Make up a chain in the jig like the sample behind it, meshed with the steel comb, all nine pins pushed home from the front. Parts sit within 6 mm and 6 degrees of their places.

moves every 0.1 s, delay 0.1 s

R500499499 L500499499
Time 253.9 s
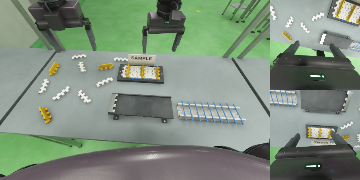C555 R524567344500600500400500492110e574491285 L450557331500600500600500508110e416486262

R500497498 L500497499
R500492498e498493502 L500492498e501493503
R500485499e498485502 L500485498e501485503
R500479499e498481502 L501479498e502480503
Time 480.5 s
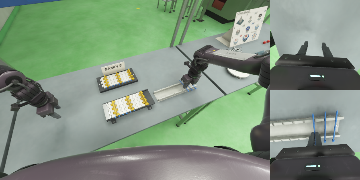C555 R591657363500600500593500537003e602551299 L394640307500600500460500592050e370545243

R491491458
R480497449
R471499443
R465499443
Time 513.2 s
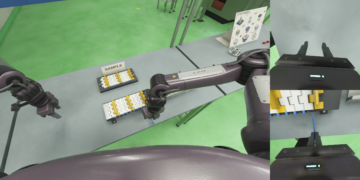C555 R523654306500600500593500537003e590555307 L394641308500600500460500592050e370545243

R498500505
R498500505
R498500504
R499499503
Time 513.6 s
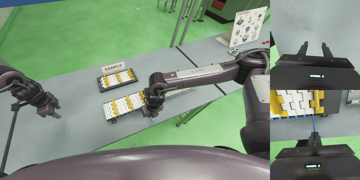C555 R522654308500600500593500537003e589555307 L394641308500600500460500592050e370545243

R500499502
hold
hold
R499500504
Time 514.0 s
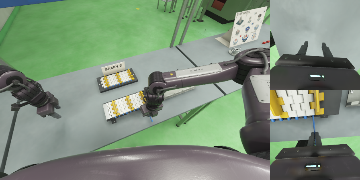C555 R521654309500600500593500537003e588555308 L394640308500600500460500592050e370545244

R498499506
R498499507
R498499508501500500511
R498499507
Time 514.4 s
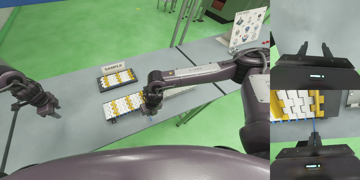C555 R521654311500600499593500537003e587555308 L394640308500600500460500592050e370545244

hold
hold
hold
hold
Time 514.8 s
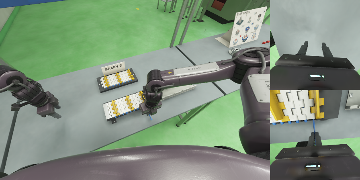C555 R520654312501600499593499537003e587555309 L394641308500600500460500592050e370545244

hold
hold
R502500497
R504500491
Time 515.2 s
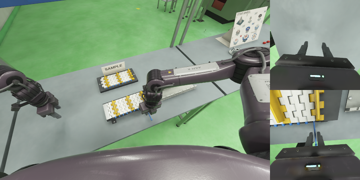C555 R520654312500600500593500537014e587555308 L394641308500600500460500592050e370545243

R507500484
R512500472
R516500464
R513500470
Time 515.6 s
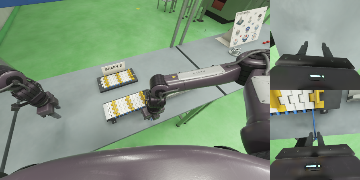C555 R524654303500600500593500537014e590555307 L394641308500600500460500592050e370545243

R508500481
R504500490
hold
hold
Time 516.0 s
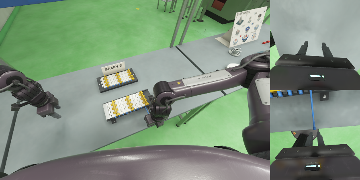C555 R526654296500600501593500537014e594557305 L394641308500600500460500592050e370545244

R501500499500500500486
hold
hold
hold
hold
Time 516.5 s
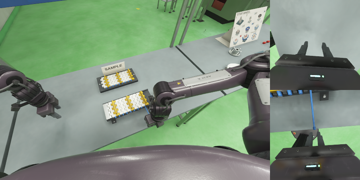C555 R527655296500600500593499537011e594557305 L394640308500600500460500592050e370545244

hold
hold
R500499502
R499499505
R496500511e494496504
